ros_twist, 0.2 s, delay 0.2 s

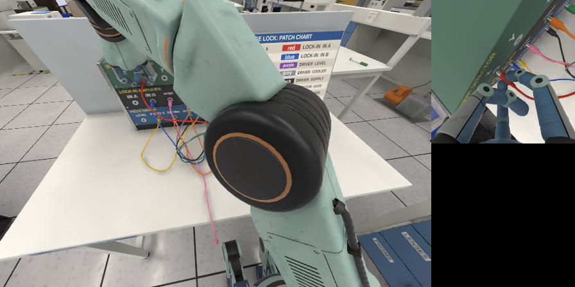R 549 352 1079, 48 5 -88, -87 -8 -48, 18, tips 0 28 100, 12 6 145, -8 4 143. Base. Head -9 49. Camera 94 198 1276, 65 -10 -75, -15 -99 0

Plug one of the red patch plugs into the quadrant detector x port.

twist: {linear: {x: 0.000, y: 0.000, z: 0.000}, angular: {x: 0.00, y: 0.00, z: 0.00}}
gripper: {position: 0.003}
thumb: {thumb_x: 0.000, thumb_y: 0.000, thumb_z: 0.000}
index: {index_x: 0.000, index_y: 0.000, index_z: 0.000}
middle: {middle_x: 0.000, middle_y: 0.000, middle_z: 0.000}
cmd_vel: {linear: {x: 0.000, y: 0.000}, angular: {z: 0.00}}
head: {pan: 0.00, tilt: 0.00}
